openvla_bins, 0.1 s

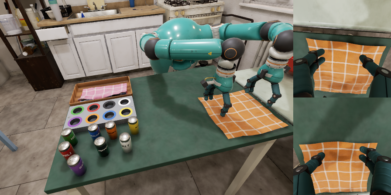R 286 29 630, 6 78 62, -21 -60 77, 87, tips 0 -53 146, 12 51 147, -12 51 147. L 484 -5 652, 6 79 62, 22 59 -77, 87, tips 0 53 146, 12 -52 147, -12 -52 147. Base. Camera 480, -6 -79 -61

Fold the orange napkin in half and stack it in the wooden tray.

131 130 128 128 128 128 177 128 128 128 128 128 128 128 128 128 130 131 128 128 128 128 178 128 128 128 128 128 128 128 128 128 128 128 128
